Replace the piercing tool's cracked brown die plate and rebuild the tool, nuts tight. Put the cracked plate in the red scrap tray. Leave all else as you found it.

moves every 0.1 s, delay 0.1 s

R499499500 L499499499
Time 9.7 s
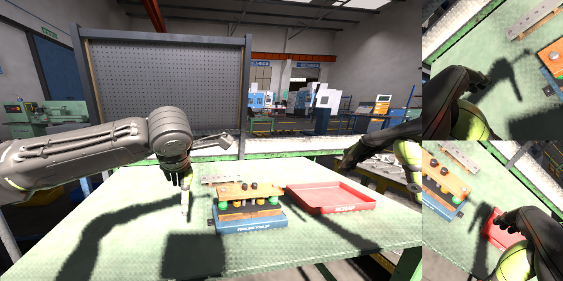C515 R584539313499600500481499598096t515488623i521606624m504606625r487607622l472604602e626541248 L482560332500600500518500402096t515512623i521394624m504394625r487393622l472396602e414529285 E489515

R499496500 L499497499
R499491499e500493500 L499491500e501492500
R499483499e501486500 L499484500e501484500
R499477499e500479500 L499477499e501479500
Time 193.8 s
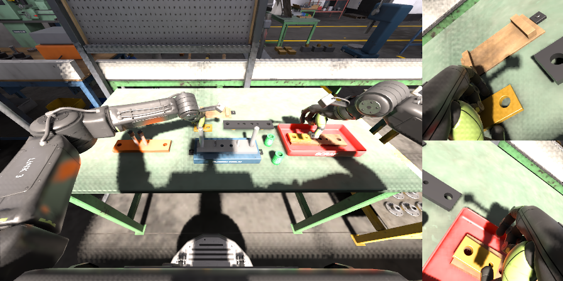C548 R589592346490599500503500600031t516515607i516579608m506544574r490540566l478539559e629553255 L492609366510599500495500400030t516485607i516422608m506456574r490460566l478461560e415558309 E500548

Li501505499
Lt500495500i500505500
Lt500496500i500505500
Lt500501500i500501500
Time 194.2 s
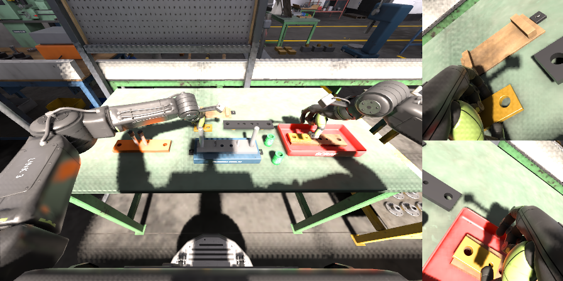C548 R589591346490599500503500600031t516515607i516579608m506544574r490540566l478539559e629553255 L492609366510599500495500400023t516480607i517428608m506456574r490460566l478461560e415558309 E500548

Lt500498499i501503498m500500499r500500499l501500499
L499500499t500494498i501506497m500500497r500500497l501500497
Lt500491498i501508497
L500500499t500493498m500500497r500500497l501500497
Lt501491498i502509498m500500497r500500497l501500497
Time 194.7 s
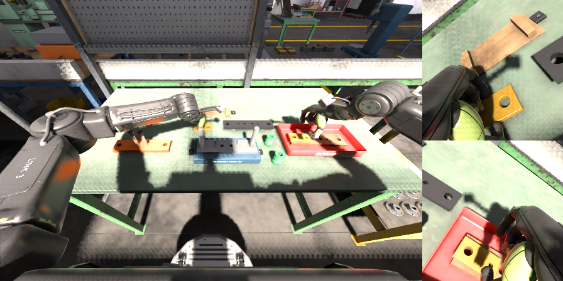C548 R589591346490599500503500600031t516515607i516579608m506544574r490540566l478539559e629553255 L492610366510599500495500400022t516479606i517429607m506456572r490460563l479461557e415558309 E500548

L499501499m500500497r500500497
Lm500500497r500500497l500500498
Lm500500497r500500497l500500498
hold
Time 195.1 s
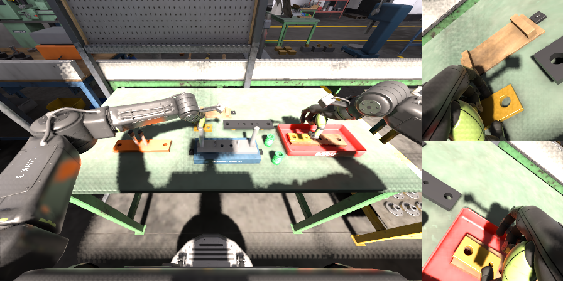C548 R589591346490599500503500600031t516515607i516579608m506544574r490540566l478539559e629553255 L492610366511599500495500400021t517479606i518429608m506456568r490460560l479461554e415558309 E500548

Lm500500497r500499498l500499498
hold
L499501499m500500497l500499499
Lm500499498r499499499l500499499
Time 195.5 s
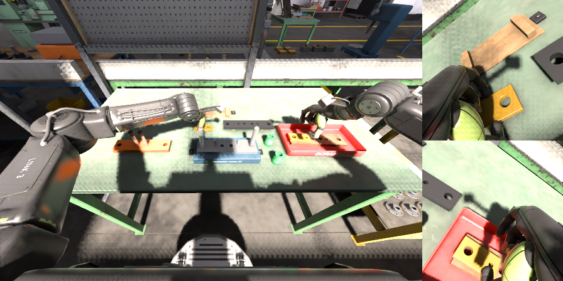C548 R589592346490599500503500600031t516515607i516579608m506544574r490540566l478539559e629553255 L492610366511599500495500400021t517479606i518429608m506456564r490459558l479460552e415558309 E500548

L499500499
L499496499
L499491499r500499499l500499500
L499480499
L500469499
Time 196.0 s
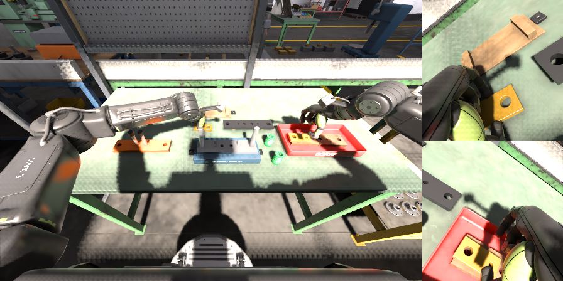C548 R589592346490599500503500600031t516515607i516579608m506544574r490540566l478539559e629553255 L492608366510599500496500400022t517479607i518429608m506455563r490458556l478459551e415557309 E500548

L502457497
L505452494e505476502
L512453488e510473503
L520458482499499500500e516475504
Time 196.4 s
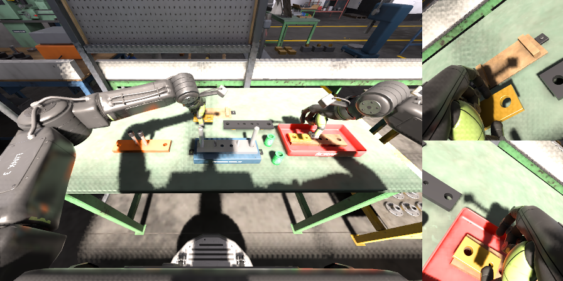C548 R589592346490599500503500600031t516515607i516579608m506544574r490540566l478539559e630553254 L493590365510599500496500400022t517479607i518429608m506455563r490458556l478458551e416547309 E500548

L526464476e521480505
L531469472e524482505
L533476470e525482504
L534481469501499499500
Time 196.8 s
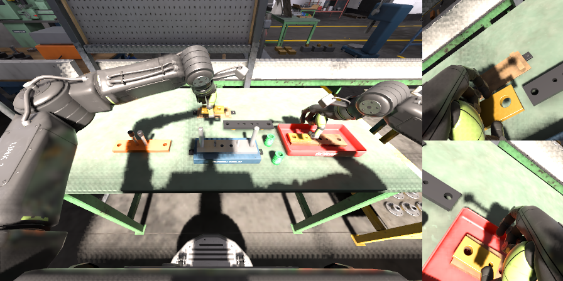C548 R589591346490599500503500600031t516515607i516579608m506544574r490540566l478539559e629553255 L506576354510599499496500400022t517479607i518429608m506455563r490458556l478458551e426538311 E500548

L535487468
L536493467
L536497466
L534498468
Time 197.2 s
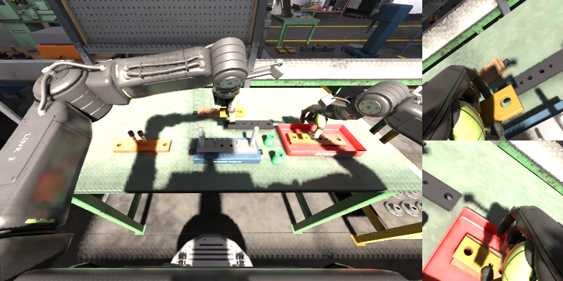C548 R589592346490599500503500600031t516515607i516579608m506544574r490540566l478539559e629553255 L521572340511599500498500400022t517479607i518429608m506455563r490458556l478458551e440535312 E500548

L524503477
L513508487
L505507494
hold
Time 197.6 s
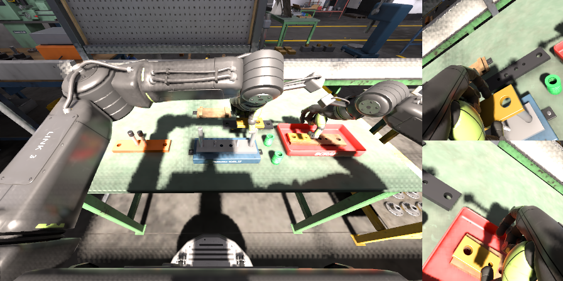C548 R588592346490599500503500600031t516515607i516579608m506544574r490540566l478539559e629553255 L530574331511599500498500400022t517479607i518429608m506455563r490458556l478458551e447535313 E500548

hold
hold
hold
L498500500500499500500
L497502500501498500500
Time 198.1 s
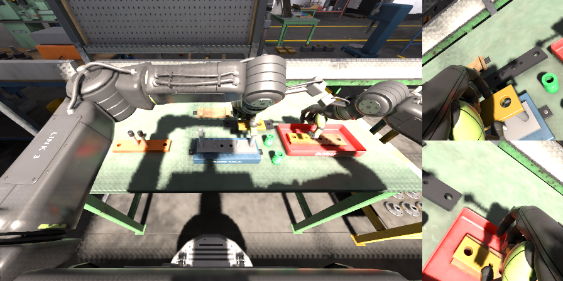C548 R588592346490599500503500600031t516515607i516579608m506544574r490540566l478539559e629553255 L531575331511599500498500400022t517479607i518429608m506455563r490458556l478458551e448536313 E500548

L497503500501498500500
L498503499
L499503499
L499503499e501500500
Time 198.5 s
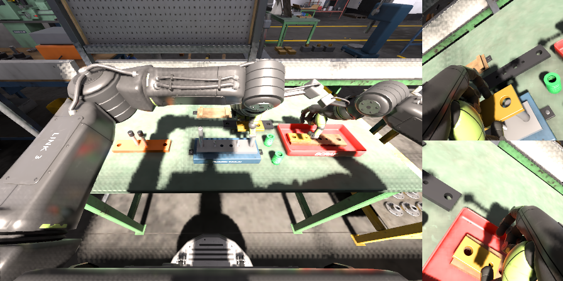C548 R589592346490599500503500600031t516515607i516579608m506544574r490540566l478539559e629553255 L530577331511599501500501400022t517479607i518429608m506455563r490458556l478458551e448537313 E500548

Lt502491497i500509496r500499499e502497499
hold
hold
L499498499
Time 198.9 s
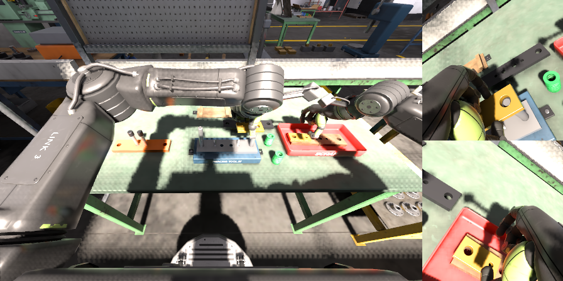C548 R589591346490599500503500600031t516515607i516579608m506544574r490540566l478539559e629553255 L530577331511599501500501400022t518479607i517429608m506455563r490457556l478458551e448536313 E500548

hold
L499501499
L499503499
L499504499
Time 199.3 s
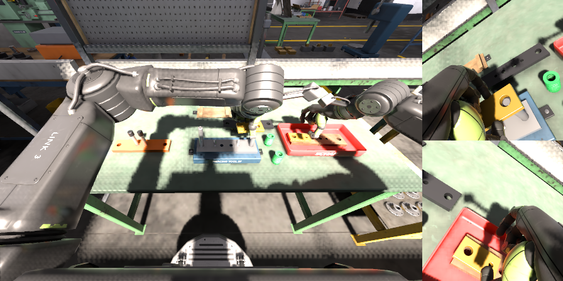C548 R588591346490599500503500600031t516515607i516579608m506544574r490540566l478539559e629553255 L530578331511599501500501400022t518479607i517429608m506455563r490457556l478458551e448536313 E500548

L499504499
L498504499
L499504499
L499503499
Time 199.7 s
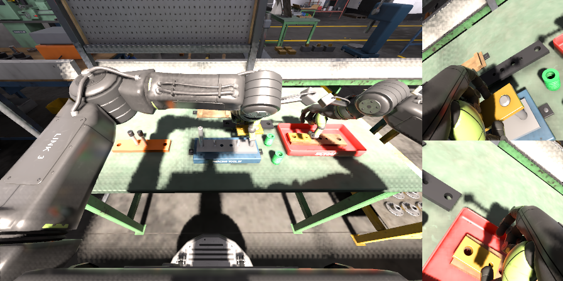C548 R588591346490599500503500600031t516515607i516579608m506544574r490540566l478539559e629553255 L530581331511599501500501400022t518479607i517429608m506455563r490457556l478458551e448538313 E500548

L499503499
L499504499t499491497
L499504499
L499504499
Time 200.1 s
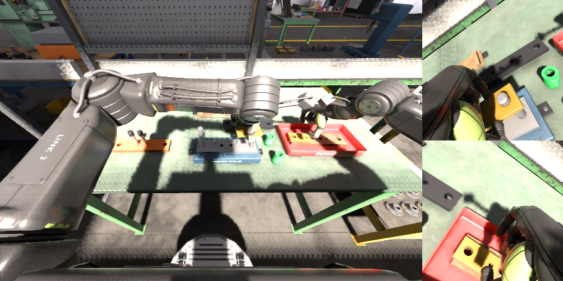C548 R588591346490599500503500600031t516515607i516579608m506544574r490540566l478539559e629553255 L530583331511599501500501400022t518479607i517429608m506455563r490457556l478458551e448539313 E500548

L499504499
L499503499
L499503499
L499504499
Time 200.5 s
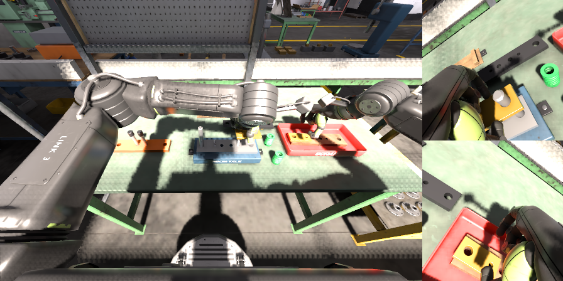C548 R588591346490599500503500600031t516515607i516579608m506544574r490540566l478539559e629553255 L530585331511599501500501400022t517479607i517429608m506455563r490457556l478458551e448540313 E500548

L499504499
L499503499
L499503499
L498504499
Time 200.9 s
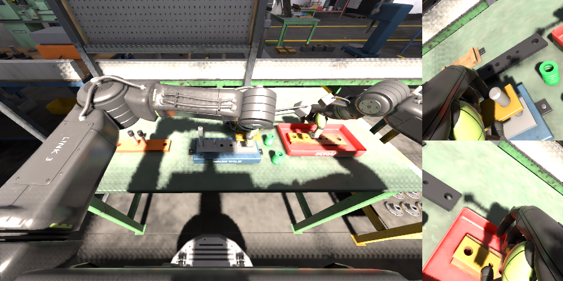C548 R589591346490599500503500600031t516515607i516579608m506544574r490540566l478539559e629553255 L530588331511599501500501400022t517479607i517429608m506455563r490457556l478458551e448542314 E500548

L498504499
L499504499
L499504499
L499504499
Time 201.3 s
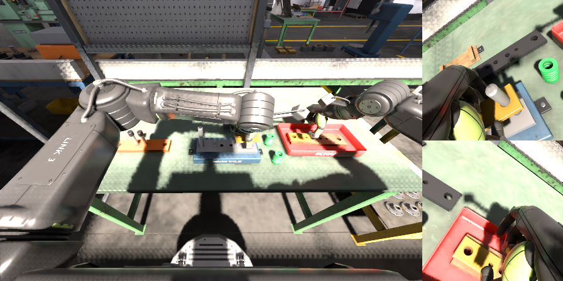C548 R588591346490599500503500600031t516515607i516579608m506544574r490540566l478539559e629553255 L530590331511599501500501400022t517479607i517429608m506455563r490457556l478458551e447543314 E500548

L499503499
L499503499
L499504499
L499504499
